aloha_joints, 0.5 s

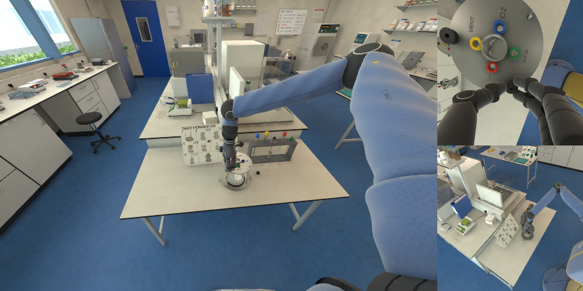R joints 106 30 -121 110 -64 5 -22, 708 -135 1002, 0 0 -100, -99 -16 0, 12, tips 0 -18 176, 15 16 177, -15 17 177. Torso joints 820. Base. Camera 143 -16 1645, 76 -9 -65, -12 -99 0
[1.852, 0.530, -2.113, 1.924, -1.116, 0.093, -0.382, 0.08, 0.000, -0.018, 0.176, 0.015, 0.016, 0.177, -0.015, 0.017, 0.177, 0.820, 0.000, 0.000, 0.000]

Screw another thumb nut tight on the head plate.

[1.789, 0.560, -2.024, 1.923, -1.193, 0.058, 0.590, 0.00, 0.000, -0.005, 0.171, 0.015, 0.008, 0.174, -0.015, 0.006, 0.173, 0.821, 0.000, 0.000, 0.000]
